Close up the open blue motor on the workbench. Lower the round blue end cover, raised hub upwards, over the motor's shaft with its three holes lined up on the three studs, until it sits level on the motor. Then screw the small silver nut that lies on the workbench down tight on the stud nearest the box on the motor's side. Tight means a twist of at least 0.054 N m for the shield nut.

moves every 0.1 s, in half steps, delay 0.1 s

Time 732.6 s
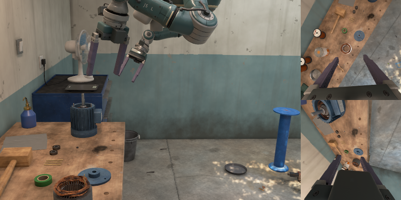C515 R472571608459576450591536480062e549508649 L466539475475595517576508564080e533504467

R490494459509466519500 L501470492e503464477
R488494459509464519500 L501474494e501470482
R488494461509464519500 L499482496e502478488
R490494461507466519500 L500488498e500482490
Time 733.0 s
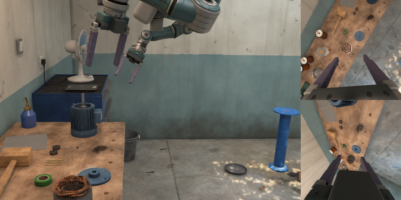C515 R470570600461574445587549505062e544509650 L466533474475595517576508564080e533497462

R490494459507464519500 Le501488494
R490494459507464519500
R490494461509464519500 L500500500
R490496461509466519500
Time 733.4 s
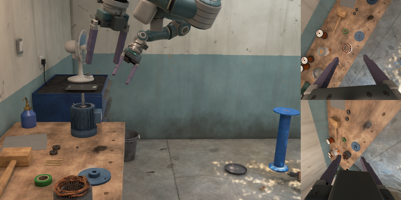C515 R468568592466572440575559528062e537511651 L466532473475595517576508564080e533494461

R490496461509466521500
R490494461507466519500
R490494461507464519500
R490494461509464519500
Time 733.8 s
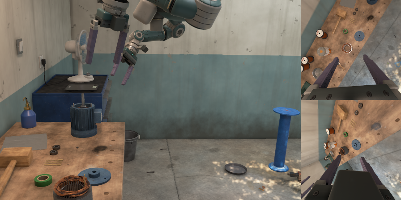C515 R466567584471572437557566549062e531514650 L466532473475595517576508564080e533495461

R492494461509464521500
R490494461509464519500
R490496461507464519500
R490496461507466519500
